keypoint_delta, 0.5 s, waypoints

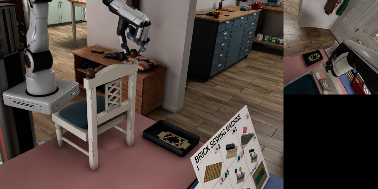R -15 293 976, 1 100 -1, 100 -1 -9, 12, tips 21 43 176, 22 88 177, 10 64 89, -14 61 80, -31 60 72. Base. Camera 1460, 2 44 90, 100 -5 0

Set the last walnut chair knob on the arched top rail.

R499509500511500499488500501t503515496i502487496m500500500r500501499l501500500
